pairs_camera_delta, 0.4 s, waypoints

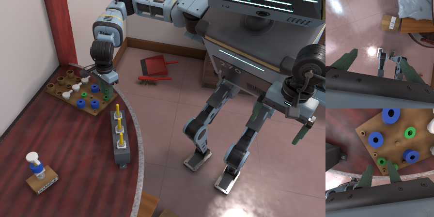R -241 -68 1108, -9 71 70, -74 -52 43, 36. L 305 52 707, -9 71 70, -77 -49 40, 110. Base. Camera 805, 9 -71 -70

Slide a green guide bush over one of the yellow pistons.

R: position x=-6 y=+13 z=+19 rotation rx=-0.1 ry=+0.3 rz=-0.2 | L: position x=+0 y=+0 z=+0 | base forward=+0 left=+0 turn_left=+0.0
